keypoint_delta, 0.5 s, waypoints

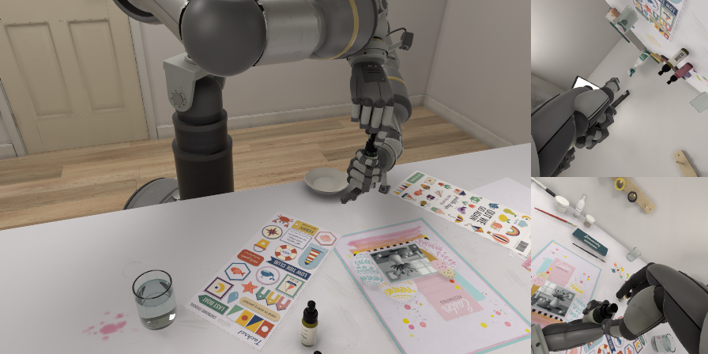R 181 295 593, 0 100 -1, 6 -1 -100, 21, tips 13 16 104, 13 63 105, 6 37 62, -8 34 55, -18 33 50. L 192 373 538, 21 -12 -97, 98 10 19, 0, tips 45 -84 65, 20 -39 47, 4 -28 51, -10 -27 50, -24 -36 60. Camera 1293, 0 54 84, 100 0 0

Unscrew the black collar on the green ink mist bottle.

R503512502498501495497501507t500504500i500496500m500499499r500500500l500500499 L500500500t501501500i500499499m500496496r500498497l500499499
